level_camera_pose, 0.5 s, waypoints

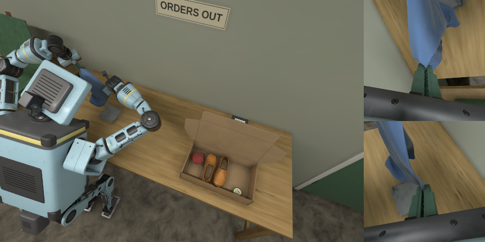R -420 824 866, -40 74 54, 61 -23 76, 2. L -606 723 944, 12 94 33, -80 29 -52, 3. Base. Camera 1071, 5 79 61, 100 -6 0
R395706467460574554561477576002 L348681486512594533420529448003 B500500500

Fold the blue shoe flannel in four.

R396699462463582544550477584000 L345682481511596526435527429000
